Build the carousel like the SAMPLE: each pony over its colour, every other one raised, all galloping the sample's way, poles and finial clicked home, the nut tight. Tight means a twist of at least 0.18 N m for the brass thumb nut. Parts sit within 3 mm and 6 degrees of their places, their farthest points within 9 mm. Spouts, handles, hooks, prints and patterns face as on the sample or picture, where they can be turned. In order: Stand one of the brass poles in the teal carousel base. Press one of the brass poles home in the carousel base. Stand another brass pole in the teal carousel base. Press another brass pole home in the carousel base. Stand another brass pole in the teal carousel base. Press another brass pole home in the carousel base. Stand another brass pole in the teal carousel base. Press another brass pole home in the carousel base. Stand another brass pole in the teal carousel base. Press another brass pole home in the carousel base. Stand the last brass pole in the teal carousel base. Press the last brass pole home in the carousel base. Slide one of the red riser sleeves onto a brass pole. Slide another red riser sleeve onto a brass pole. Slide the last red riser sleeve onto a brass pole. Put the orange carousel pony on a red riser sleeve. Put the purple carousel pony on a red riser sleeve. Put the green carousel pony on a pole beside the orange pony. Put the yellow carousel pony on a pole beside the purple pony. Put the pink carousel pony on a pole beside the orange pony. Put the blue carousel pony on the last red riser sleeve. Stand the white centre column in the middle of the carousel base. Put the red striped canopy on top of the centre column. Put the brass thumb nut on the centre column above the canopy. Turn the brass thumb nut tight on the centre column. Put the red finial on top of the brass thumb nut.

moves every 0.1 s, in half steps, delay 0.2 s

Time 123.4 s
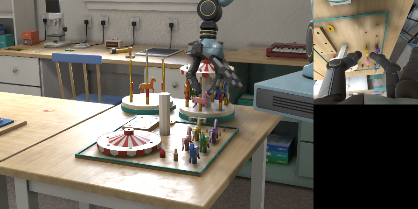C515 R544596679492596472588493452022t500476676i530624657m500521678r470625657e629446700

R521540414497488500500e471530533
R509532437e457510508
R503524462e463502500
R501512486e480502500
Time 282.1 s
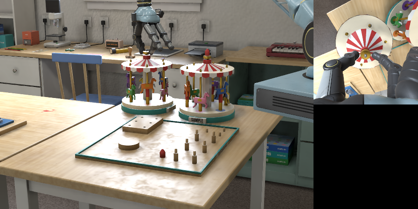C515 R488572770503600497569495428036t500469676i530622659m500528678r470625657e593488730

Rt500505500i500503497m500495500
Rt500502499m500497499
Rt500506498i500501499m500491497r500497503
Rt500510496i500497502m500484494r500493506
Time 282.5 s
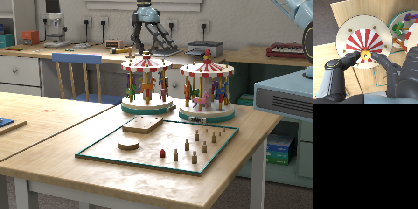C515 R488572771504600497580495440029t500472676i530621660m500525678r470625657e593490731

R500500500500504500500t500512496i500493505m500483493r500493506
R500500500500512500500i500493506m500483494r500492506
R500498500500528500500i500496503r500492506
R500498500500550500500i500498501r500492506
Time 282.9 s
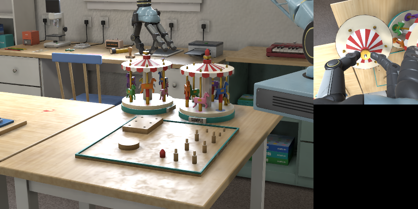C515 R488572771504600497579495439027t500473675i530615665m500523678r470619662e593490731

R500500500500568500500r500492505
R500498500500582500500i500497502r500492505
R501498498501590498500i500495503r500493504e498480489
R501500498501594498500i500494503r500492504
